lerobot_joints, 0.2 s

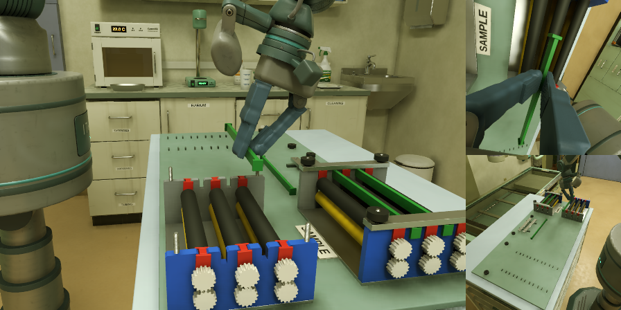R joints 40 53 81 -13 63 -118, 442 -408 154, -35 3 -94, -94 7 35, 5. Torso joints 283. Base. Camera 296 -905 296, 24 93 -28, 97 -25 1
{"j1.pos": 39.9, "j2.pos": 53.0, "j3.pos": 81.2, "j4.pos": -12.8, "j5.pos": 63.1, "j6.pos": -118.1, "grip.pos": 5, "t1.pos": 283.1, "forward.pos": 0.0, "left.pos": 0.0, "turn_left.pos": 0.0}

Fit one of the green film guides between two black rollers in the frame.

{"j1.pos": 45.3, "j2.pos": 54.0, "j3.pos": 78.9, "j4.pos": -15.1, "j5.pos": 63.3, "j6.pos": -122.7, "grip.pos": 0, "t1.pos": 283.1, "forward.pos": 0.2, "left.pos": -0.2, "turn_left.pos": 0.0}
